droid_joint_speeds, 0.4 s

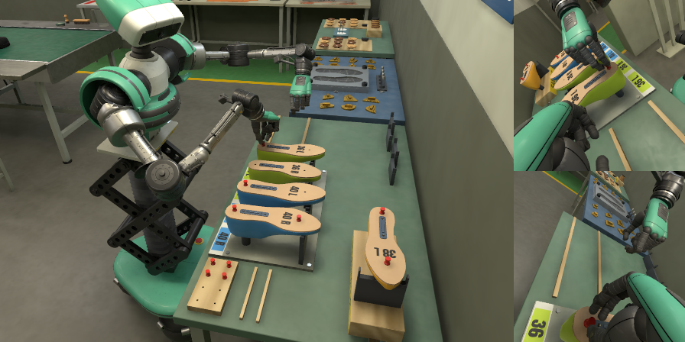R joints 60 35 -49 114 71 -77 -6, 447 -4 156, 2 4 -100, 35 94 4, 12, tips 15 33 124, 24 60 125, 6 60 125, -10 40 64, -21 40 57. L joints 80 50 -62 83 109 -84 -60, 529 196 169, -1 1 -100, 1 100 0, 13, tips 17 -27 107, 17 -66 108, 6 -43 74, -10 -40 66, -22 -39 59. Torso joints 234. Base. Camera 700 -1124 802, -20 80 -56, 97 22 -3

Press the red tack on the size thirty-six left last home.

[0.03, -0.02, -0.01, -0.01, 0.01, -0.05, 0.02, 0.88, 0.000, 0.000, 0.000, 0.000, 0.000, 0.000, 0.000, 0.000, 0.000, 0.000, 0.000, 0.003, -0.001, -0.001, 0.006, 0.00, 0.00, 0.00, 0.00, 0.00, 0.00, 0.00, 0.87, 0.000, 0.000, 0.000, 0.000, 0.000, 0.000, 0.000, 0.000, 0.000, 0.000, 0.000, 0.000, 0.000, 0.000, 0.000, 0.000, 0.000, 0.000, 0.000]
